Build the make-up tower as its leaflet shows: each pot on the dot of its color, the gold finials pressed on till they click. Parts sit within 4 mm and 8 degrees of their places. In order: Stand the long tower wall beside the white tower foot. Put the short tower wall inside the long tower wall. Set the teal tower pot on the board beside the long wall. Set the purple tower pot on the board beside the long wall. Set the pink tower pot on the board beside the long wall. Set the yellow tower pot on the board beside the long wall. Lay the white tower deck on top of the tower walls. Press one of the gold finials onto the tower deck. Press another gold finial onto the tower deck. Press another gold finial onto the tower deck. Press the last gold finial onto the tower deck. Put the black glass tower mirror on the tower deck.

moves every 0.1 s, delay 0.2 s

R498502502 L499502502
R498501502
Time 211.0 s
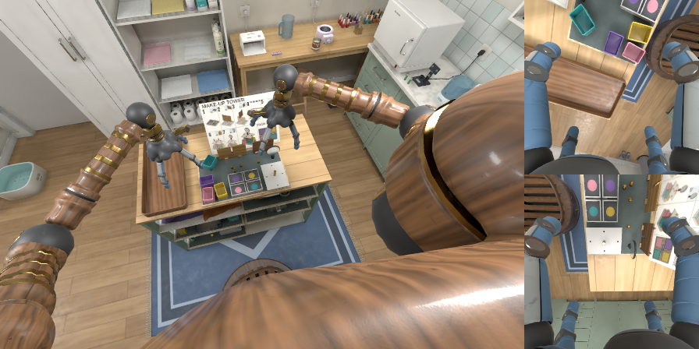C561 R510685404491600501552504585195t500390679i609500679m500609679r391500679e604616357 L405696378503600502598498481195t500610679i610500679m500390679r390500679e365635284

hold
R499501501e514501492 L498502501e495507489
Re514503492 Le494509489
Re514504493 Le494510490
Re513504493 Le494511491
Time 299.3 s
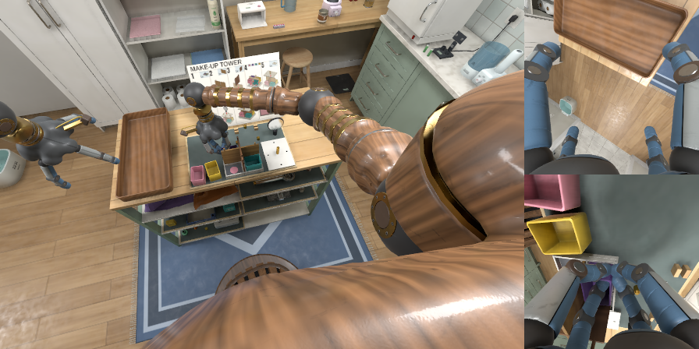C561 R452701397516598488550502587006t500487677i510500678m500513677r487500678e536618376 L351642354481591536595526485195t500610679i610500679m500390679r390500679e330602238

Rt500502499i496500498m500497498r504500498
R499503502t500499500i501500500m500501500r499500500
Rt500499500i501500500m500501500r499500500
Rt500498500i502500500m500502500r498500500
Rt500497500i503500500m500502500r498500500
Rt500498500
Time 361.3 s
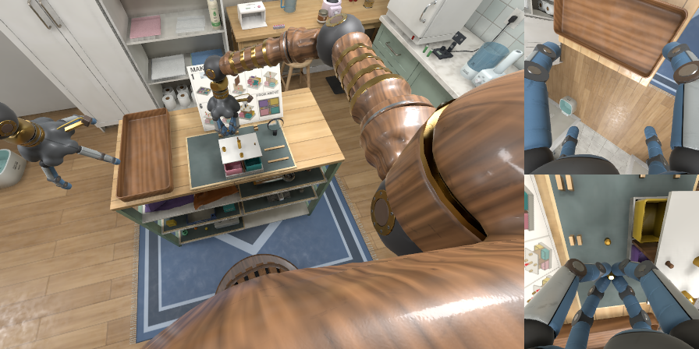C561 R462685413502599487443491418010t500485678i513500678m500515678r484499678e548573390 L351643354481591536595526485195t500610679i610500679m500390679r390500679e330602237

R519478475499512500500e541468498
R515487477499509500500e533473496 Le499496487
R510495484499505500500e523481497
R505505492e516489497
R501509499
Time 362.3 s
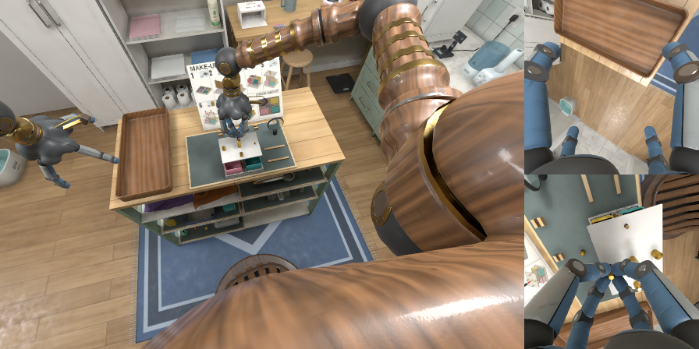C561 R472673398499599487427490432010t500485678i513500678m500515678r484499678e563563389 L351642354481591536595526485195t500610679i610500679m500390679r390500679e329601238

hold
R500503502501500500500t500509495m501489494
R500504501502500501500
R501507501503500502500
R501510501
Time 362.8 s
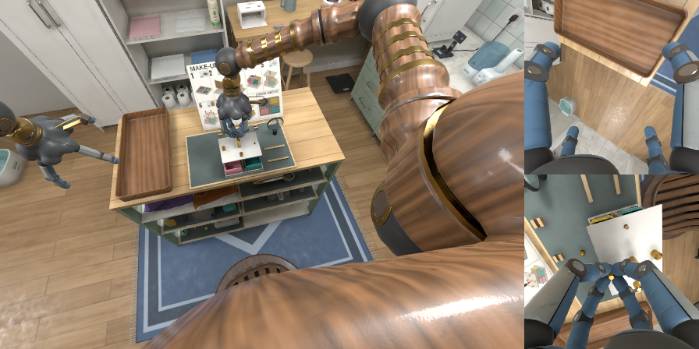C561 R472673398499599488427491432010t500485678i513500678m500515678r484500678e563563389 L351642354481591536595526485195t500610679i610500679m500390679r390500679e329601238

R500510502500500500500
hold
hold
hold
hold
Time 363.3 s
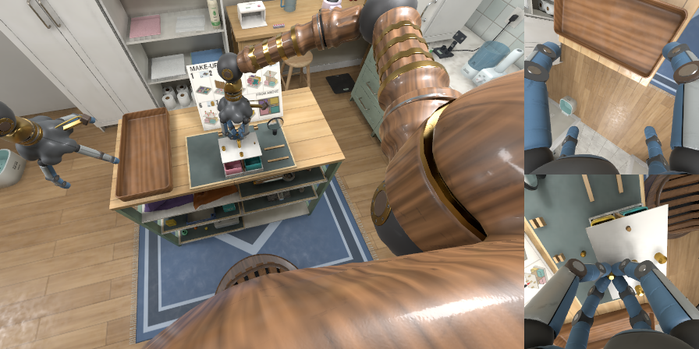C561 R472676398498599490427491432010t500486678i513500678m500515678r485500678e563565389 L351642354481591536595526485195t500610679i610500679m500390679r390500679e329601238

hold
hold
R500502501
hold
hold
hold
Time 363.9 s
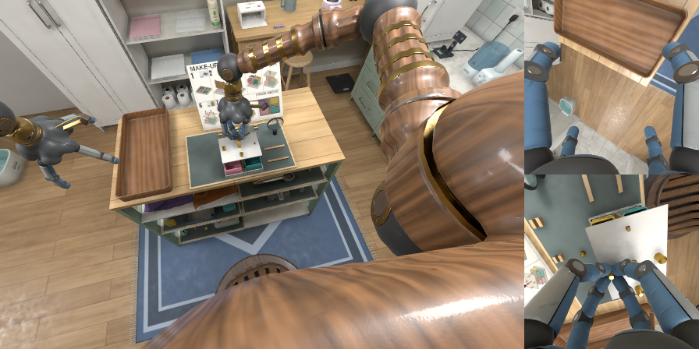C561 R472676398498599490427491432010t500486678i513500678m500515678r485500678e564565389 L351642354481591536595526485195t500610679i610500679m500390679r390500679e329601238

R500503502t499517489i476499484m501477486r525500484
R500505502t499527480i462499469m501463471r539500469
R500506502t499531475i456499462m501458464r544500462
R500507502r544500462
R500509502
R500511501t499530478
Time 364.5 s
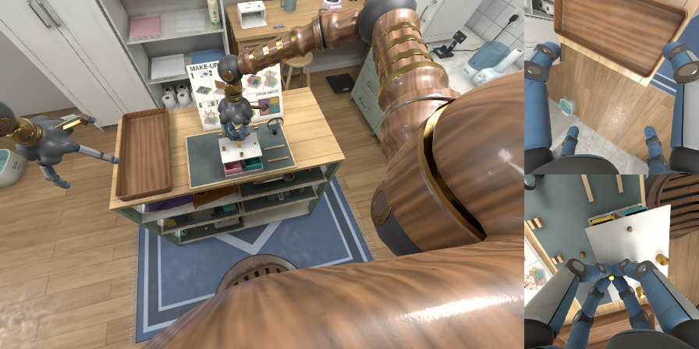C561 R472678398498599490427491432007t500487676i512500677m500514677r485500677e563566389 L351642354481591536595526485195t500610679i610500679m500390679r390500679e329601238

R500514501t499529478m500458464
R501517502i457500462m500457463e507495499
R501517502
R501515501
R501511501
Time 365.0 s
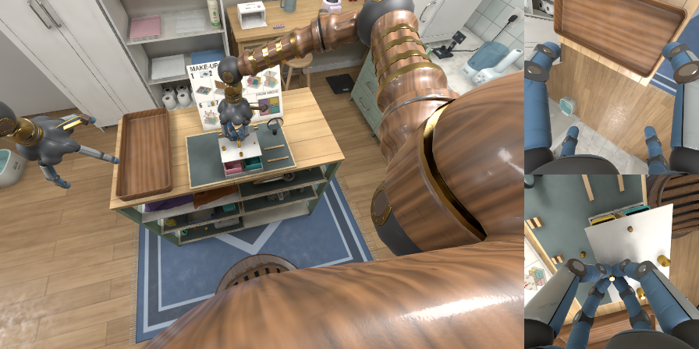C561 R472679399497599490427491432007t500488676i512500677m500514677r486500677e563566390 L351642354481591536595526485195t500610679i610500679m500390679r390500679e329601239

R501506501
R501501501
R501498501
R500496501
R500496501
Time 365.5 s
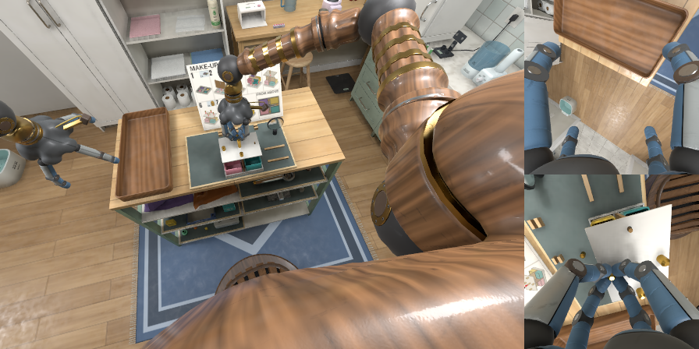C561 R472678397498599490427491432007t500487676i512500677m500514677r486500677e563565389 L351642354481591536595526485195t500610679i610500679m500390679r390500679e329601238

R500498502
hold
hold
hold
hold
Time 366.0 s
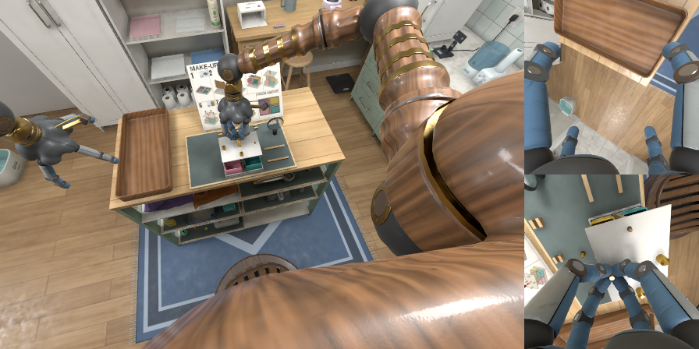C561 R472676398498599490427491432007t500487676i513500677m500514677r486500677e564565389 L351642354481591536595526485195t500610679i610500679m500390679r390500679e329601238

R500502502
R500504502t500523484i465500473m500465474r534500474
Rt500508496i487500493m500487493r513500493
Rt500499500i501500500m500501500r499500500
Rt500499500
Rt500499499i501500499m500501499r499500499
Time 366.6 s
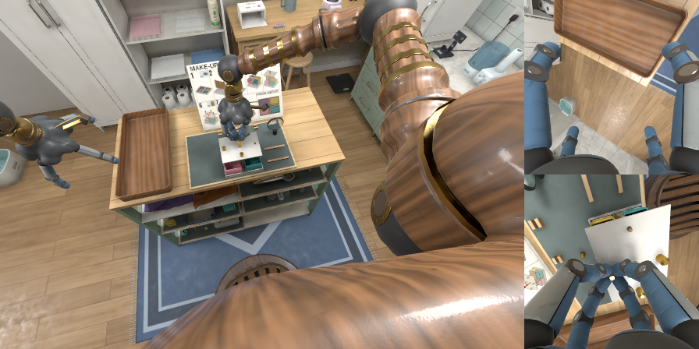C561 R472677398498599490427491432009t500486677i513500678m500515678r485500677e564565389 L351642354481591536595526485195t500610679i610500679m500390679r390500679e329601238

Rt500498499i501500499m500501499r499500499
Rt500498499i502500499m500502499r498500499
hold
Rr499500500
hold
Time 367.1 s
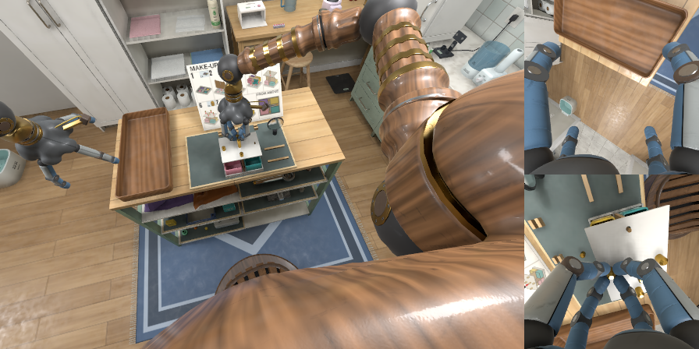C561 R472677398498599490427491432016t500483676i516500677m500518677r481500677e564565389 L351642354481591536595526485195t500610679i610500679m500390679r390500679e329601238

hold
hold
Rr501500499
hold
hold
Rr502500499
hold
hold
hold
Rr502501500
hold
hold
hold
Rr502500499
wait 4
R500493502t500496501i506500501m500504501r497500500e511483498
R500485503t500494502m500505501r496500501e511478498
R499487505t500494502i506500501r494500501e510480498
R498494510500499500500e509484498
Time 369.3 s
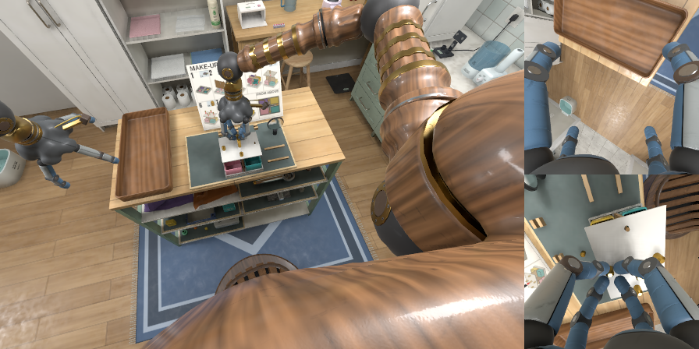C561 R473673398498599490427491432022t500479677i521500678m500522678r480500677e564563389 L351642354481591536595526485195t500610679i610500679m500390679r390500679e329601238

R497502519499495500500r498500501e501493500
R495507528498490499500r499500501e496499500
R493514533498487499500t500499500i501500500e490504502
R491520531498485499500
R491524527499488499500
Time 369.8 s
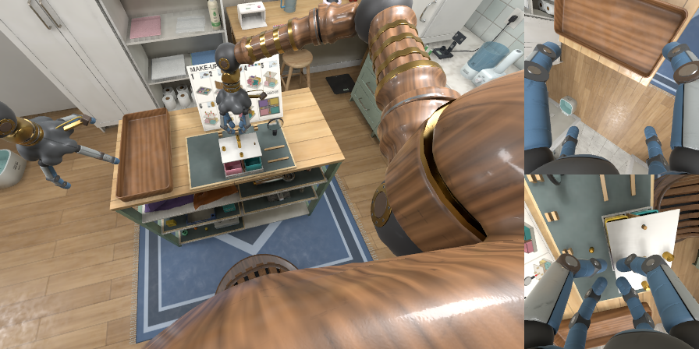C561 R471674408500599487437490423028t500476679i524500678m500524678r475500679e558566390 L351642354481591536595526485195t500610679i610500679m500390679r390500679e329601238

R491532520500493499500m500501501
R493538515e494512499
R495542510e496512499
R497537506e502509499
R499528502
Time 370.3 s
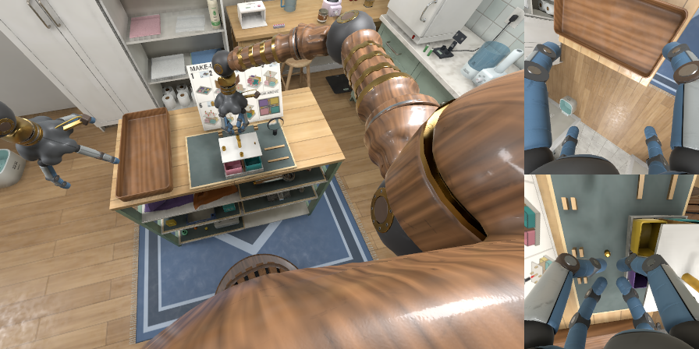C561 R467692417503599485447489416030t500475678i525500678m500525679r475500679e547580389 L351642354481591536595526485195t500610679i610500679m500390679r390500679e329601238

R500515502
hold
hold
hold
hold
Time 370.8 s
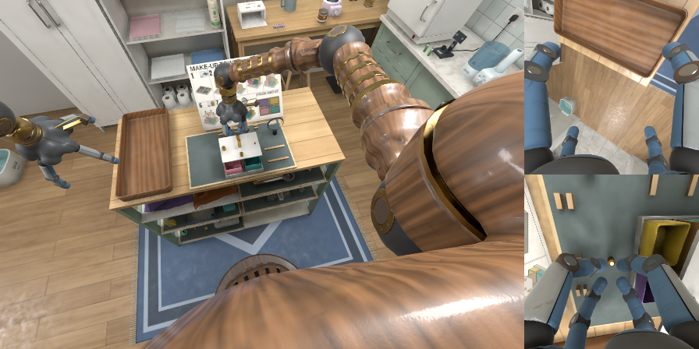C561 R467698417503599486447490416030t500475678i525500679m500525679r475500679e545584389 L351642354481591536595526485195t500610679i610500679m500390679r390500679e329601238

hold
hold
R499502503
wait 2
R499511502
R500519501
R500522500
R500521500t500502501i498500501m500496500r503500500e508498501
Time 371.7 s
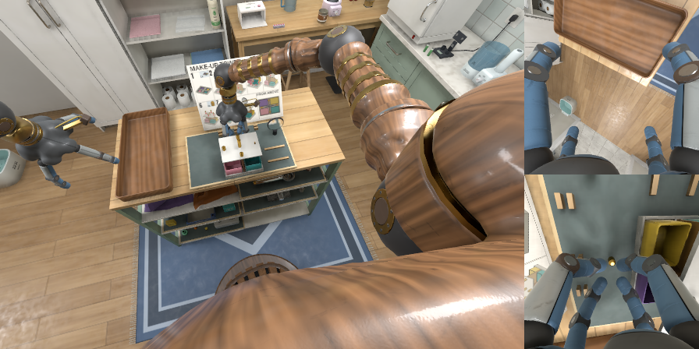C561 R467701417503599486447490416030t500475678i525500678m500525679r475500679e544587388 L351642354481591536595526485195t500610679i610500679m500390679r390500679e329601238

R499518500t500504501i496500501m500494500r505500500
R500515500t500505500i495500500m500494499r506500500
Rt500506499i494500499m500493499r506500499
R499504503t500506500i494500500m500494500r506500500
Ri495500500m500495500r505500500
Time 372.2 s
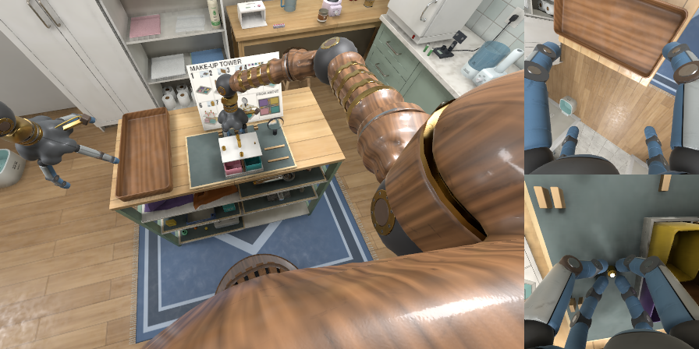C561 R468709415503599486447490416020t500480679i521500679m500520679r480500679e543591387 L351642354481591536595526485195t500610679i610500679m500390679r390500679e329601238

Rt500504500i495500500m500495500r505500500
Rt500500499i494500499m500499499r506500499
Rt500503498i496500497m500495497r504500497
Rt500507496i490500494m499490494r509500494
Rt500511495i485500491m499485492r514500492
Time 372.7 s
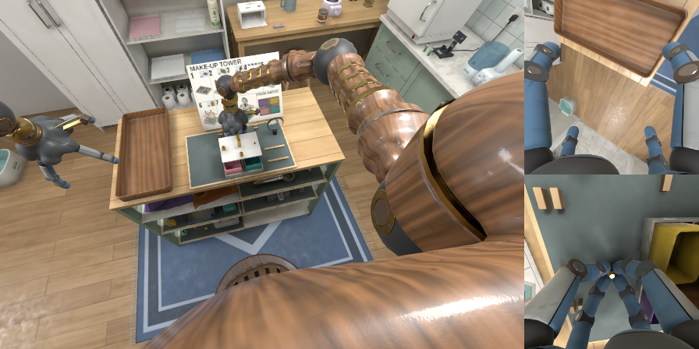C561 R467709416503599487446490416013t500483679i516500680m501516680r485500680e543591387 L351642354481591536595526485195t500610679i610500679m500390679r390500679e329601238

R500501502t500511494i485500491m500484491r515500491
R500491504
R500479508i486500492r515500491
R503467510e522465507
R507460508e526460507
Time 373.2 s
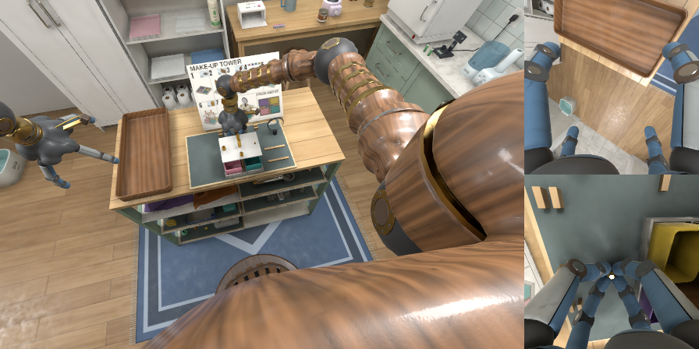C561 R467706416503599487447490416009t500485678i515500678m500514679r485500679e545588388 L351642354481591536595526485195t500610679i610500679m500390679r390500679e329601238

R511458505e533460505
R515461499499499500500e536461503
R518465491499496500500e537459501
R520469483499491500500
R522474475499486500500
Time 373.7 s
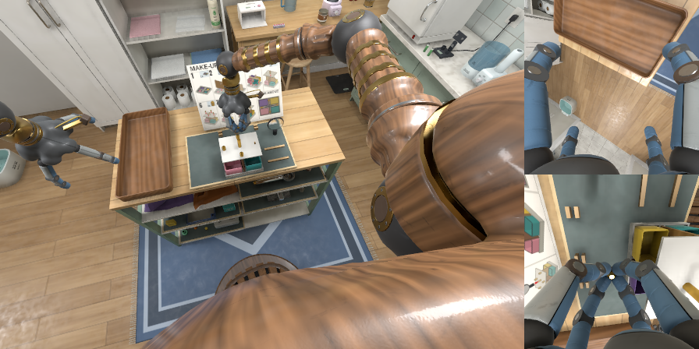C561 R473684416503599487448491415009t500485678i515500678m500514679r485500679e556571390 L351642354481591536595526485195t500610679i610500679m500390679r390500679e329601237

R523479469499483500500e539465494
R523486465499487500500e536469493
R522492464499493499500e534476492
R517498470e530480492
R512504479498499500500e521488494
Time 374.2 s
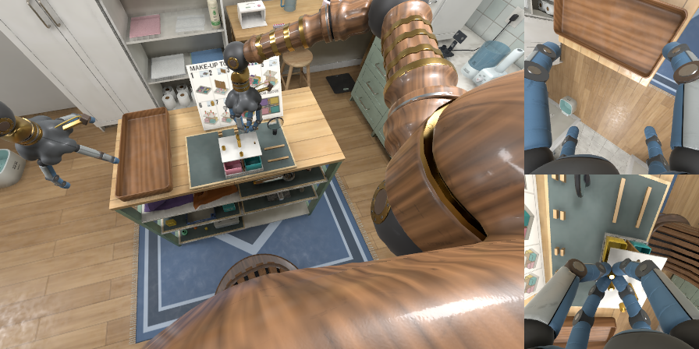C561 R485671400506599489469491405009t500485678i515500678m500514679r485500679e571559387 L351642354481591536595526485195t500610679i610500679m500390679r390500679e329601238

R506509490e514492496
R501511498499500500500e510495497
R499509501
hold
hold
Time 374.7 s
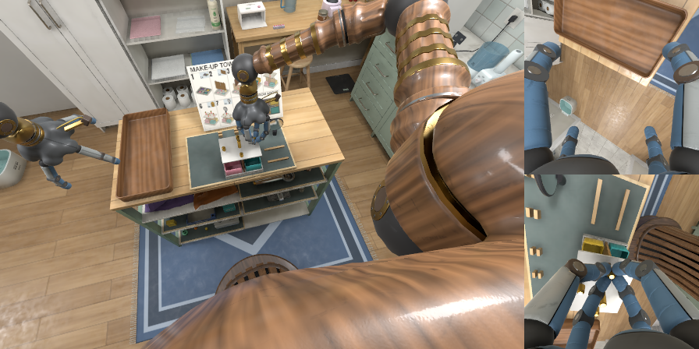C561 R490673391506599488470490405009t500485678i515500678m500514679r485500679e574560387 L351642354481591536595526485195t500610679i610500679m500390679r390500679e329601238

R500502502
hold
hold
R500504503500500501500
R500506502500500502500
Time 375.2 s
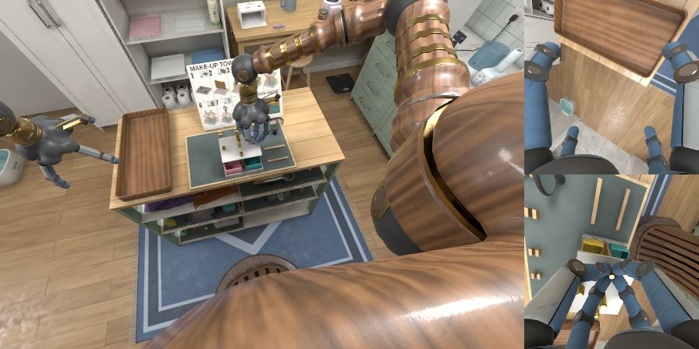C561 R490673391506599488470490405009t500485678i515500678m500514679r485500679e574560387 L351642354481591536595526485195t500610679i610500679m500390679r390500679e329601238

R500509502
R500511502
Ri486499493m500485492r515501492
R500504502
hold
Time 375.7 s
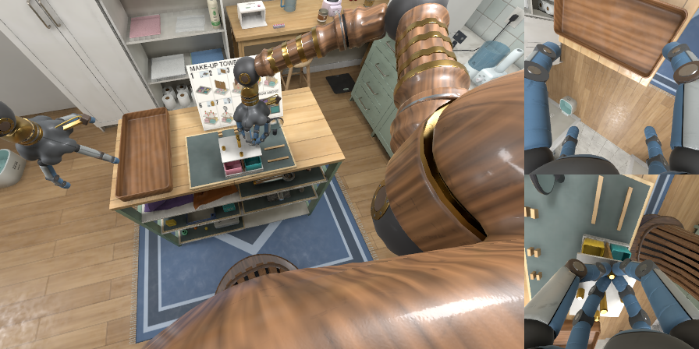C561 R490677391505599488471490405009t500485678i515500678m500514679r485500679e575562386 L351642354481591536595526485195t500610679i610500679m500390679r390500679e329601238

hold
hold
hold
hold
R500501501
hold
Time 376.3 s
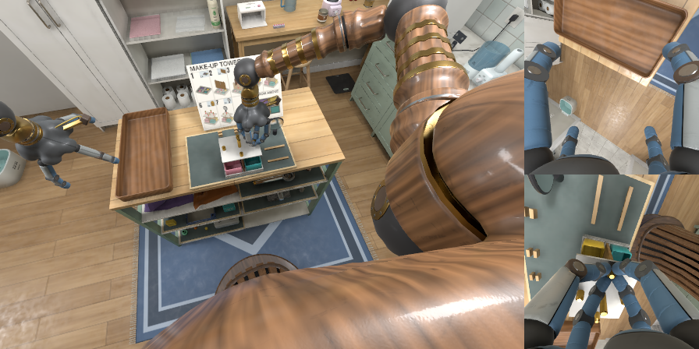C561 R490677391504599488471490405009t500485678i515500679m500514679r485500679e576563386 L351642354481591536595526485195t500610679i610500679m500390679r390500679e329601238

hold
hold
R500503502t500518489i474499483m500473482r527500482
R500505502t500529480i460499468m500459467r541500467
R499507502t499533475i455499460m500455460r546500459
R500507502i456500461
